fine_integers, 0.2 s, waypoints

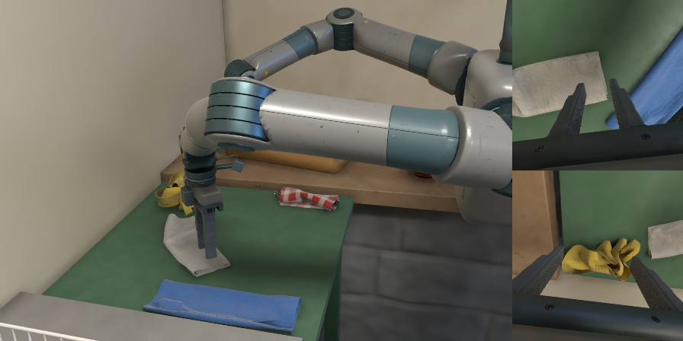R 776 -247 140, 38 0 -93, 0 100 0, 110. L 665 108 60, 0 2 -100, -66 75 1, 40. Base. Camera 241 1066 694, 27 -88 -39, -96 -28 -4
77578,-24698,13964,-17,27560,-55,10973,66459,10790,6007,-11085,29350,241,3954,0,0,0

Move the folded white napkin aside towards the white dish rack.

77574,-24776,13891,103,27554,-89,10973,66364,10731,5998,-11105,29358,209,3954,14,-18,-1
